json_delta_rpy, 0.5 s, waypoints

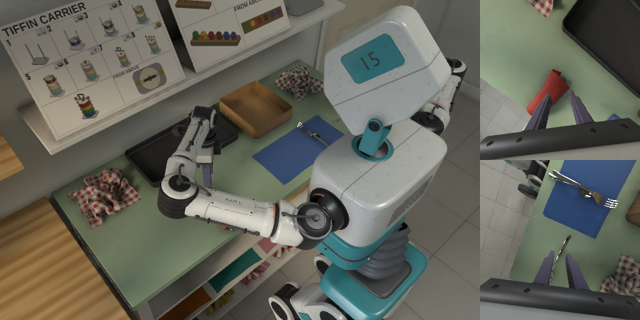R 429 -465 849, 0 1 -100, 97 25 0, 29. L 475 212 893, 0 0 -100, 73 -69 0, 44. Base. Camera -249 724 1942, 50 -45 -74, -66 -75 0

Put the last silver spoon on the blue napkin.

{"right": {"position": {"x": 3.5, "y": -38.1, "z": -13.8}, "rotation": {"roll": -0.3, "pitch": 0.2, "yaw": -16.1}, "grip": 0.25}}
